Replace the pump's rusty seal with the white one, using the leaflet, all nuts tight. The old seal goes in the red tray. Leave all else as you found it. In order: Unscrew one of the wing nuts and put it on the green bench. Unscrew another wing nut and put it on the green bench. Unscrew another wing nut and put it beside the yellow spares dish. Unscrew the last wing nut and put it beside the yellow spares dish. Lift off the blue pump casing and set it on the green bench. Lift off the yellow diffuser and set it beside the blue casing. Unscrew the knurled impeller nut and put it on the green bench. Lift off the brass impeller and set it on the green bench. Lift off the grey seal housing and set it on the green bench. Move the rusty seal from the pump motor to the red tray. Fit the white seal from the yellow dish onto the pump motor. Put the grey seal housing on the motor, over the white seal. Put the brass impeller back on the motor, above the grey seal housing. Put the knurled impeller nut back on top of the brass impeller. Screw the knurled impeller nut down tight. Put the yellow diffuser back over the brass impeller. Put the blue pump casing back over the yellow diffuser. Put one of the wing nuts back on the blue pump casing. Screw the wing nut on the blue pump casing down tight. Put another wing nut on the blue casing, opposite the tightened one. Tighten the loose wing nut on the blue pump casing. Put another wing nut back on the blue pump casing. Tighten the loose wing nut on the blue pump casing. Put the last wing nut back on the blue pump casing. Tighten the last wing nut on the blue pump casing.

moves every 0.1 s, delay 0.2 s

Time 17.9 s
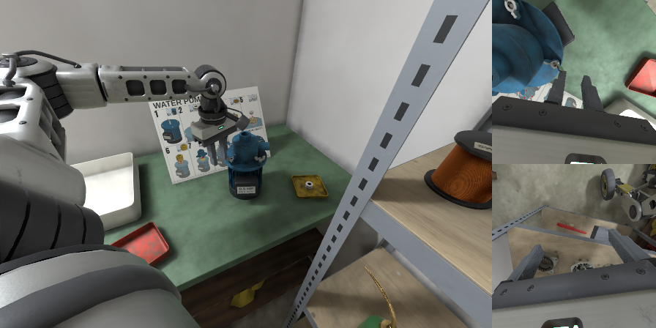C539 R587618148500600500421500562110e567497128 L482584356500600501433501426027e418522322 E539539

L517501506507500493500
L511501519509501492500
L501500520506500494500
L493500515
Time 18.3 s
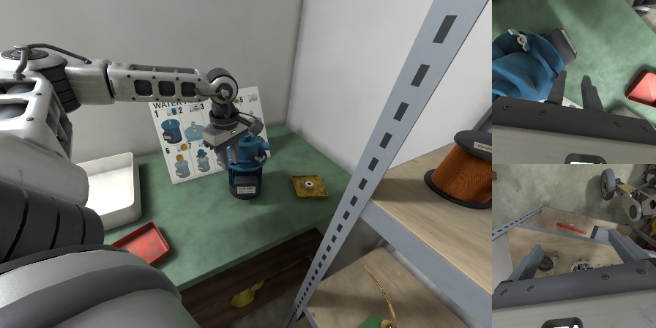C539 R587618148500600500421500562110e566497128 L490584354505600506433508426026e421520324 E539539

L491500509
L494500504500500500490
hold
hold
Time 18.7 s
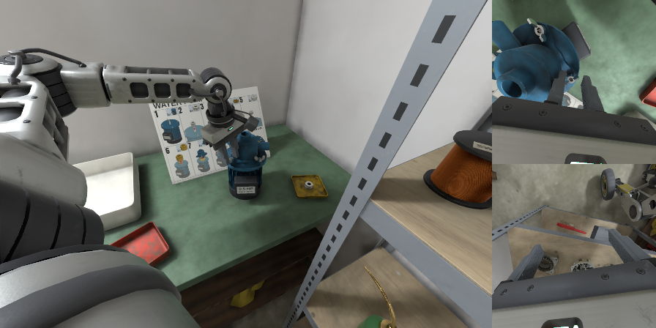C539 R587618149500600500421500562110e566497128 L489584360510599511433515427027e418521323 E539539

L499501499
L499501500500500501500
L501500501
L502500503500500500493
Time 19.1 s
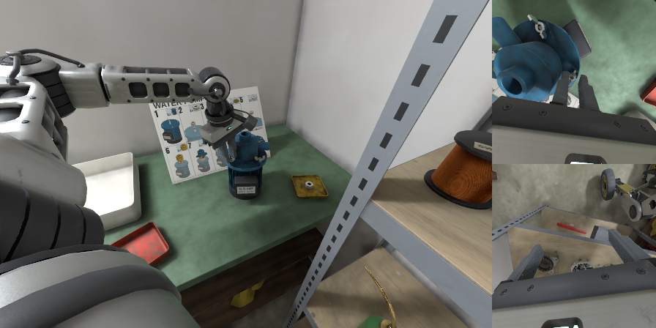C539 R587618148500600500421500562110e566497128 L489584360511599511433515427017e418522323 E539539

L502499503500500500500
hold
hold
hold
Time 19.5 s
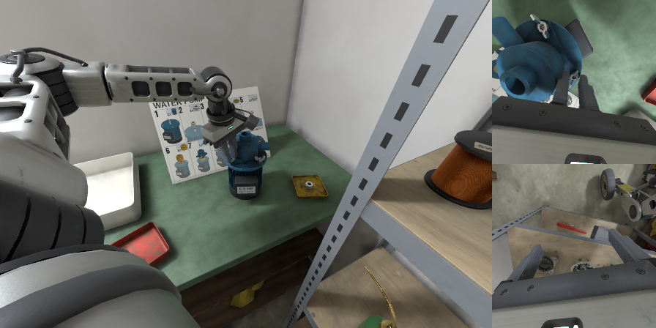C539 R587618148500600500421500562110e566497128 L489584361510599511433515427017e419521323 E539539

hold
L500500500499500501500
L500500500494500506500
L500500500489500510490
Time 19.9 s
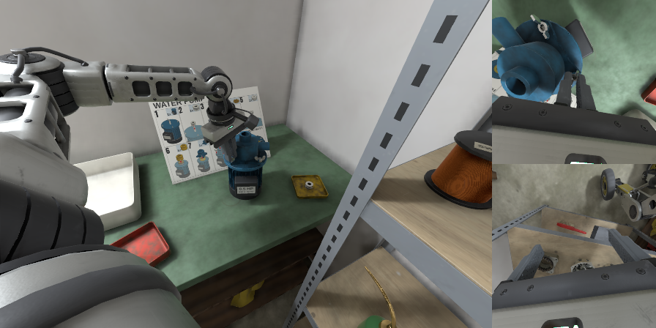C539 R587618148500600500421500562110e566497128 L489584361510599511433515427010e419521323 E539539

L501500500492500507500
L501500500497497502500
L501500500500480500500
L501500500500461500500e499497499
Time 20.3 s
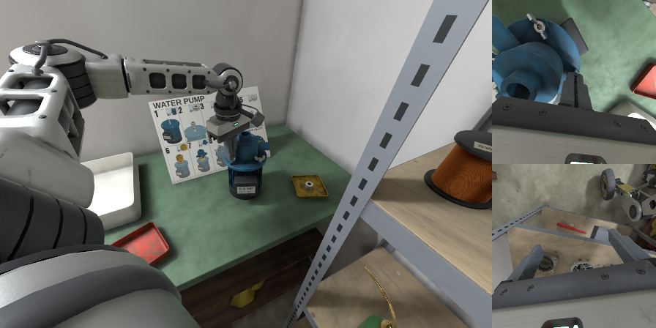C539 R587618148500600500421500562110e566497128 L489584361500600500433500426002e426519327 E539539

L501500500500452500500
L501499500500451500500
L501498500500451500500
L501497500500454500500e499497499
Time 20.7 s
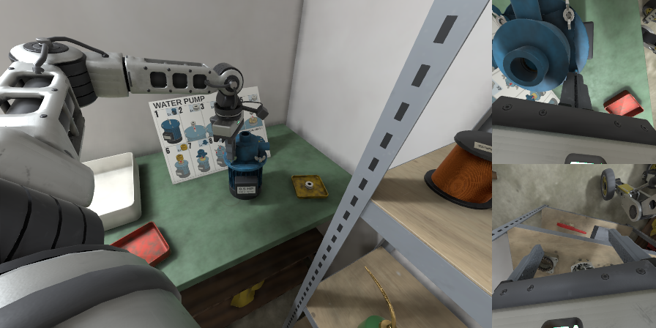C539 R587618148500600500421500562110e567497128 L489584361500600500483500401002e427518327 E539539

L500497500500471500500
hold
L500500500
hold
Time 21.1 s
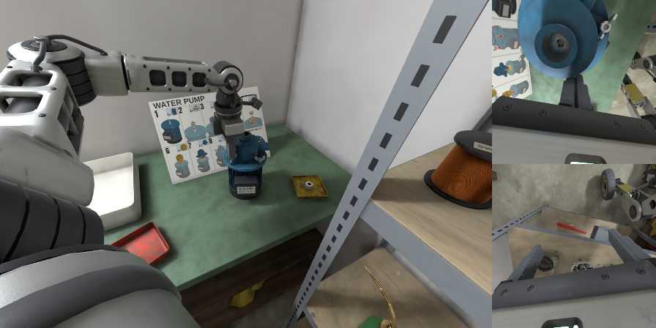C539 R587618148500600500421500562110e566497128 L489583361500600500535500406002e427517327 E539539

hold
L500497500
L500494498
L500497489500501500500
L499505477500502500500
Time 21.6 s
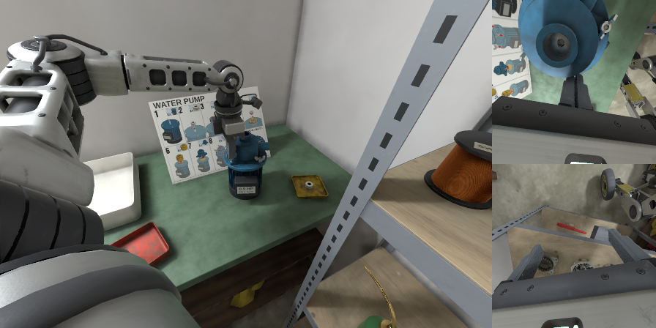C539 R587618148500600500421500562110e566497128 L490582361500600500535500406002e427517327 E539539

L499518464500504500500
L499530454500506500500
L499538452500506500500
L499542454500506500500
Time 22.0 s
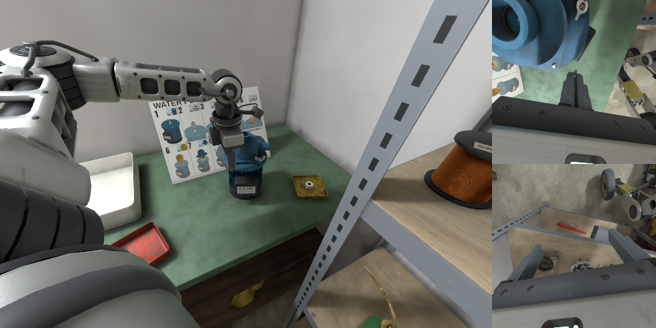C539 R587618148500600500421500562110e566497128 L490586349500600500531500405002e423519325 E539539

L499547458499506500500
Re500499500 L500549463499506500500e506519505
L500549473500506500500
L499545483500505499500
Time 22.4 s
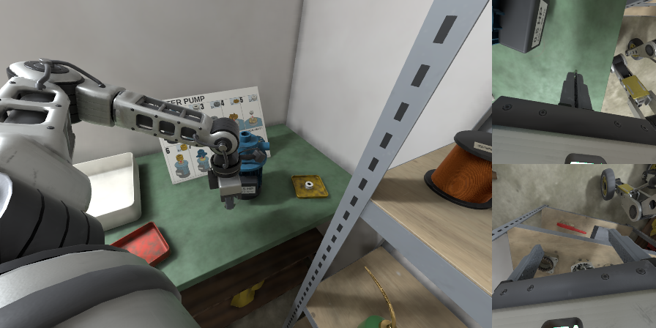C539 R587618148500600500421500562110e566497128 L489606330499600500522500402002e422524325 E539539

L500533492500503499500e506515503
L500521498
L500510500
L500503500500500500512
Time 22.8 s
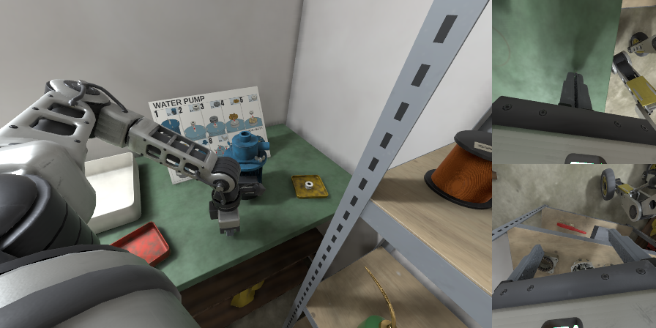C539 R587618148500600500421500562110e567497128 L489623323500600500516500401002e426532328 E539539

hold
hold
hold
hold
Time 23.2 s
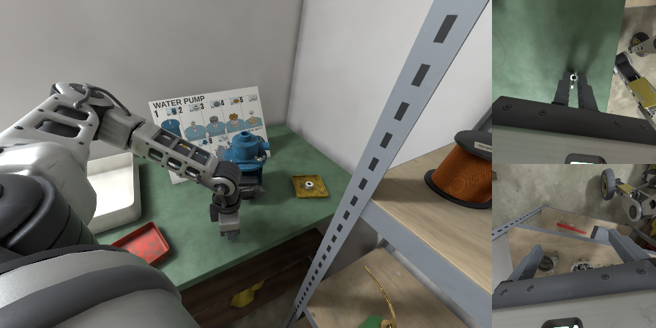C539 R587618148500600500421500562110e567497128 L489624323500600500516500401014e427534328 E539539

hold
L500493501
L500484501500503500500
L501470501500519500500
L502458501500536500500
L504450504500546500500
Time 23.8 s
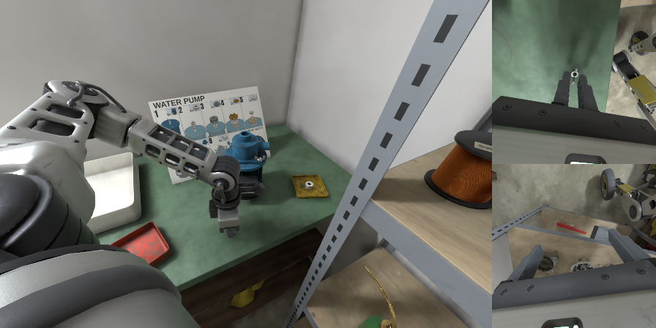C539 R587618148500600500421500562110e567497128 L489619323500600500511500401014e425532327 E539539

L506448508500550500500
L509448511500551500500
L513449514500551500500e508483503
L517452519500551501500e513479506
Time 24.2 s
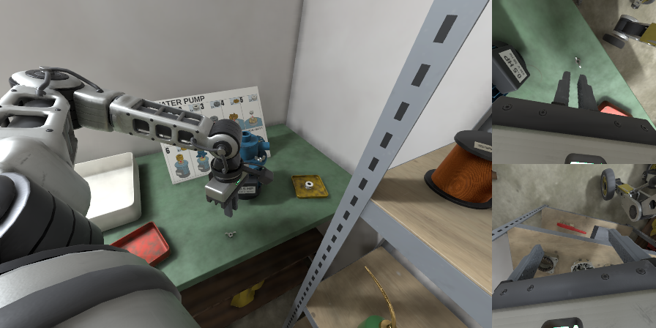C539 R587618148500600500421500562110e566497128 L491598326501600500445500416014e421527325 E539539

L520455523500551501513
L523459526500551501500
L526464530500551500500
L529473534500551500500
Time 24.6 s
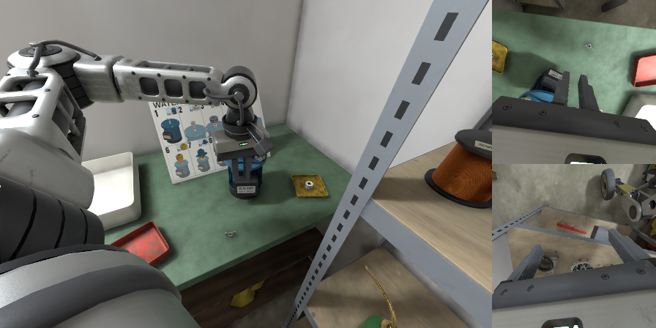C539 R587617149500600500421500562110e566496128 L499577335500600500403500477027e426519327 E539539

L531483535500550500500
L526498529500543500500e530496508
L518511520501533500500e520500505
L508515511501518500500
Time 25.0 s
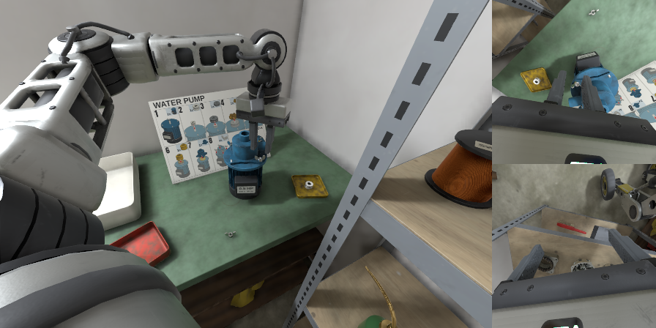C539 R587618148500600500421500562110e566496128 L511567349500600499413500549027e439515331 E539539

L502512504
L500506500
hold
hold
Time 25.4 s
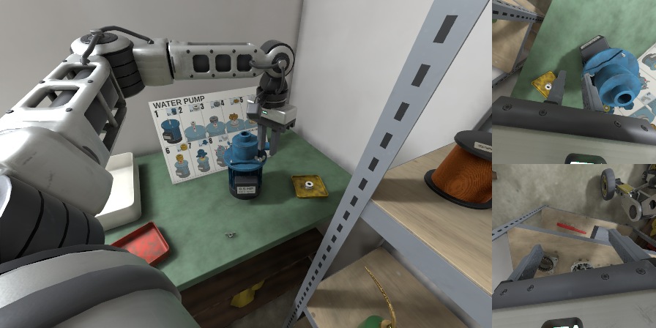C539 R587618148500600500421500562110e567497128 L514572353499600500426500567027e445516333 E539539

hold
L500514500
L500527500500501500500
L499530500
L501523501
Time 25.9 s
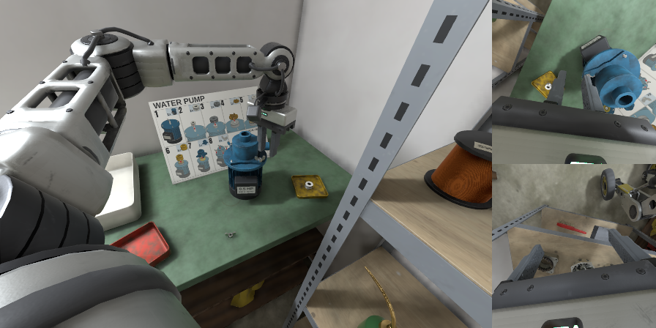C539 R587618148500600500421500562110e567497128 L515574353500600500426500567027e445517333 E539539

L507512508
L514504516
L514501521502500501500
L508501521504500503500
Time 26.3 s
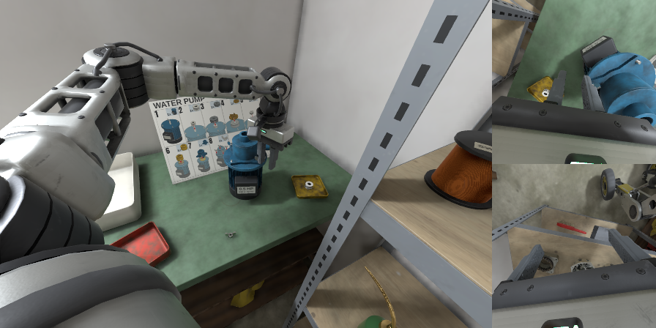C539 R587618148500600500421500562110e567497128 L516584354500600500427500568027e447521334 E539539

L494501517507500506500
L481501511509500508500
L478500500506500506500
L481500488e485495498
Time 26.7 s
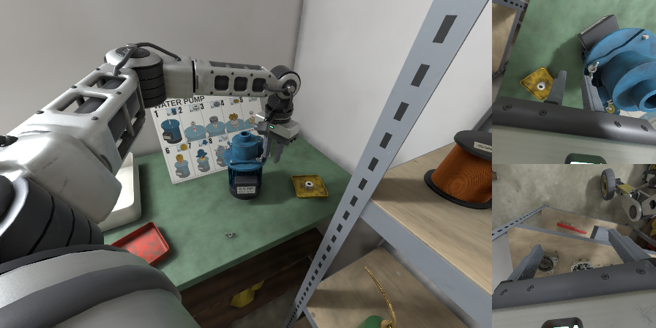C539 R587618148500600500421500562110e566497128 L518585362494600505427493568027e454521335 E539539

L485500480499500500500
L490499476496500497500
L505498480493499493500
L519498486491500491500
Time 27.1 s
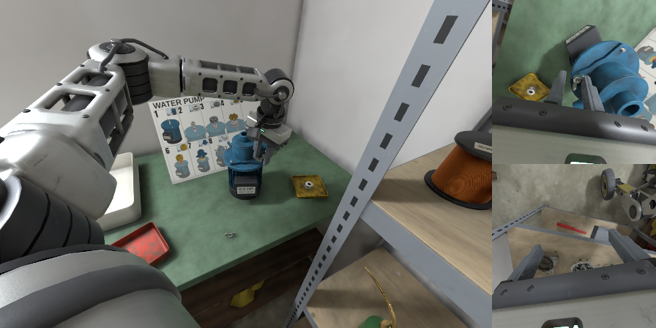C539 R587618148500600500421500562110e567497128 L510585359490599510427486567027e447519334 E539539

L523498501494500494500
L519499515
L514500522501500501500
L508500521504500503500
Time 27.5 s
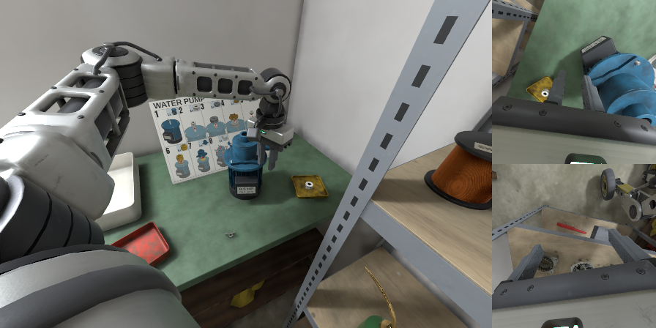C539 R587618148500600500421500562110e567497128 L516584354500600500426500568027e447521334 E539539

L494501517507500507500
L481501512509500509500
L478501500506500506500
L481500488
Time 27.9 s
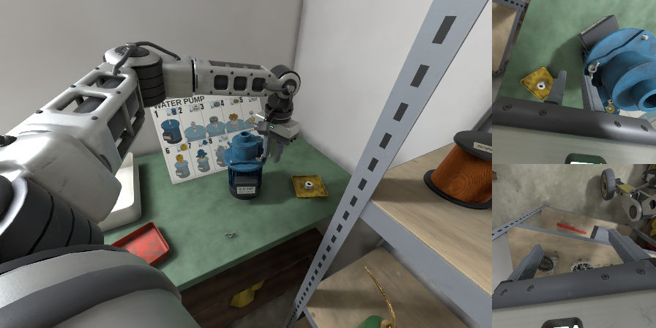C539 R587618148500600500421500562110e566497128 L518585362494600505426493567027e454520335 E539539

L485500480499500499500e481497497
L490500476496500497500
L505498479493500494500
L519498486491500492500
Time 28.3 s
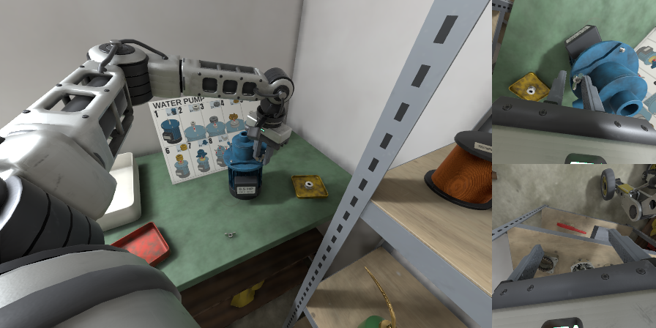C539 R587618148500600500421500562110e567497128 L511585359490599510427486567027e447519334 E539539

L523499501494500494500
L519499515
L513500522501500501500
L508501522503500503500
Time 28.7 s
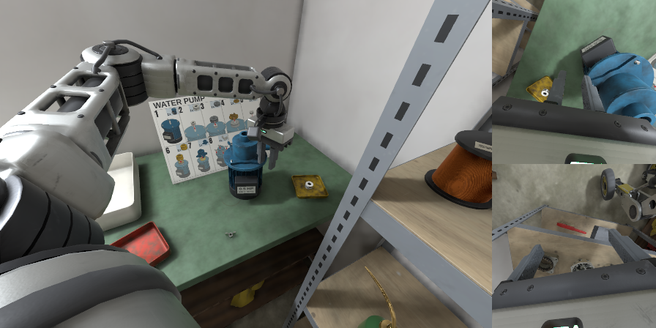C539 R587618149500600500421500562110e567497128 L516584354499600500426499568027e447520334 E539539

L494501517506500506500
L481501511509500508500
L477501499507500506500
L481500488
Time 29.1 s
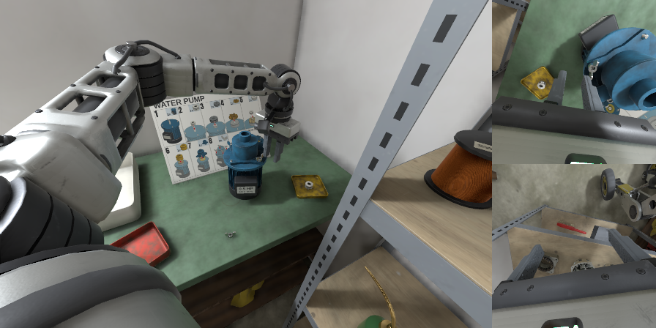C539 R587618148500600500421500562110e566497128 L518584362495600504426493567027e454520335 E539539

L485500480498500500500e482496497
L489500476496500498500
L505498480494500494500
L519498487491500492500
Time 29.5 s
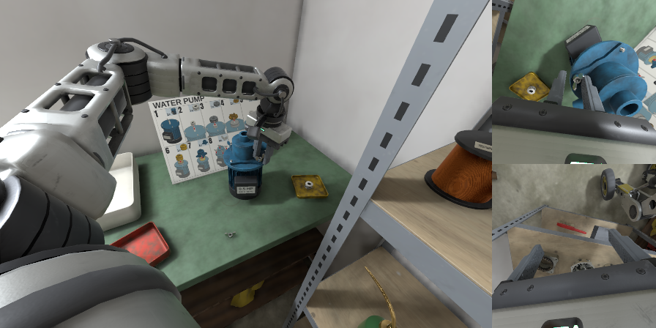C539 R587618148500600500421500562110e566497128 L510584359490599509427486567027e447519334 E539539

L523498501494500494500
L519499515
L514500522501500501500
L508500522503500503500
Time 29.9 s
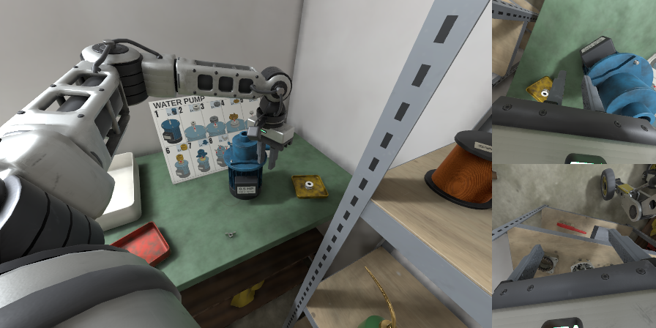C539 R587618148500600500421500562110e567497128 L516584354499600500426499568027e447519334 E539539

L494501517507500506500
L481502511509500508500
L479501501506500506500
L484500493
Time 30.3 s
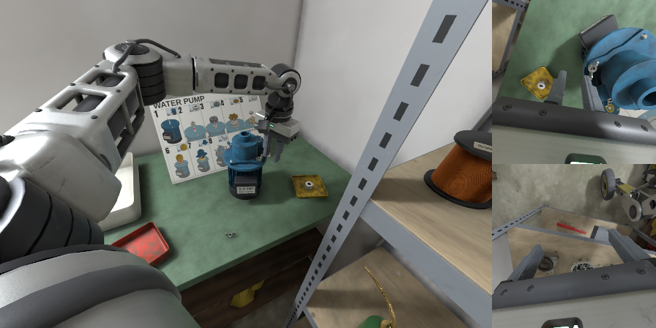C539 R587618148500600500421500562110e566497128 L518584362495600505427493567027e454519335 E539539

L491500492
L495501494500500501490
hold
hold
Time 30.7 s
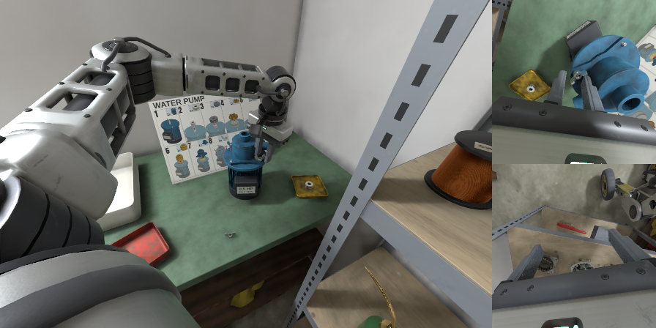C539 R587618148500600500421500562110e566497128 L512584361490599510427485567027e450519334 E539539

hold
L500500499
L499499501
L497499502499500500492
L497499503
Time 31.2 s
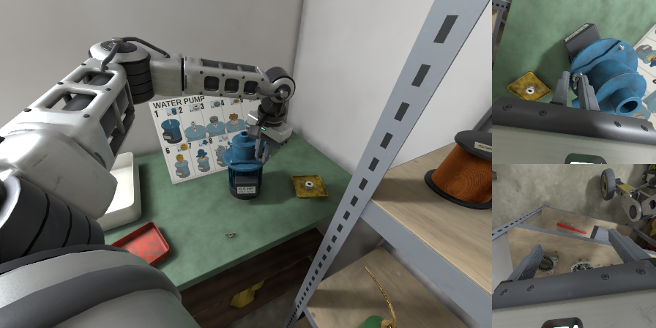C539 R587618148500600500421500562110e567497128 L512584361489599511427485567017e449519334 E539539

hold
L500500500
hold
hold
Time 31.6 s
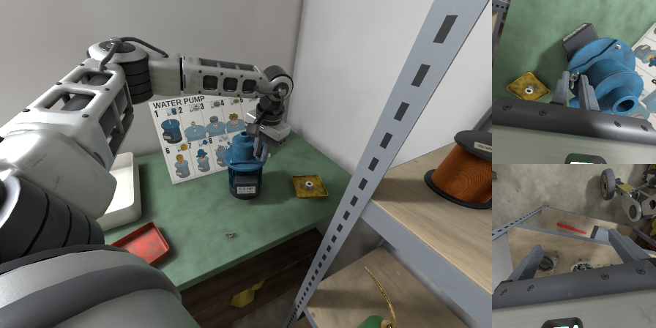C539 R587618148500600500421500562110e567497128 L511584362489599510427485567017e449519334 E539539

L500500500499500499500
L500500500495500494500
L500499500490500489491
L500499500492500492500
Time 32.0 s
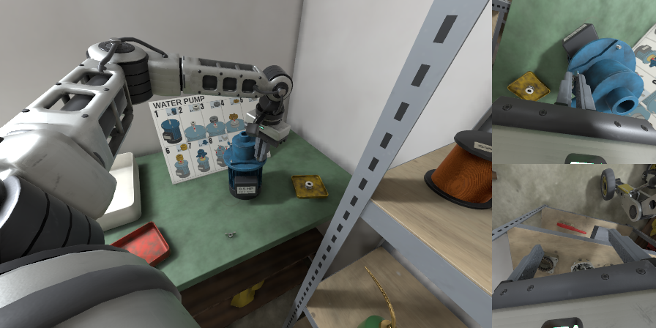C539 R587618148500600500421500562110e566497128 L511584362491599508427487567009e448519334 E539539

L500499500497496497500
L500499500500475500500e499495499
L500499500500453500500
L500499500500443500500
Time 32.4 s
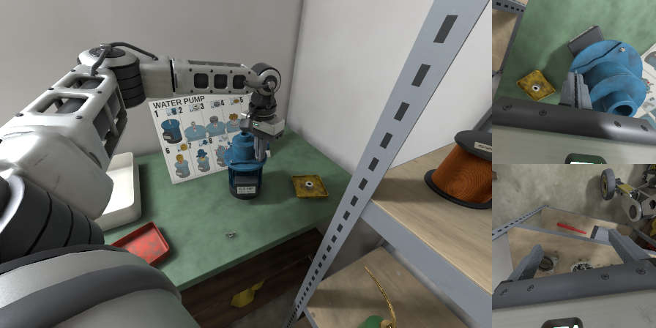C539 R587618148500600500421500562110e566497128 L510584362500600500422500563002e444521334 E539539

L500499500500441500500
L500499500500440500500e502496500
L500499500500440500500
L500499500500440500500
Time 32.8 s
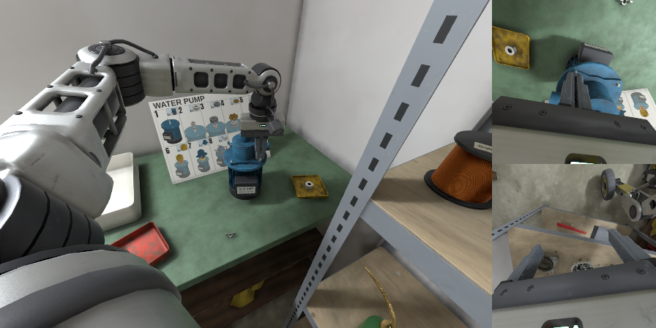C539 R587618148500600500421500562110e567497128 L511584362500600500401500484002e445520333 E539539

L500499500500440500500
L500499500500440500500e502496500
L500499500500441500500
L500498500500441500500
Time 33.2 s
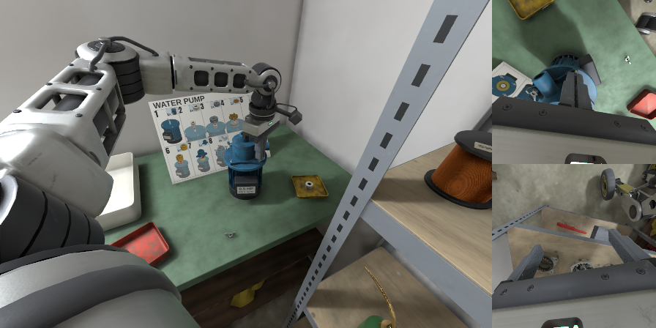C539 R587618148500600500421500562110e567497128 L511584362500600500451500413002e445519333 E539539

L500496499500444500500
L500496499500465500500
L500499500500487500500
hold
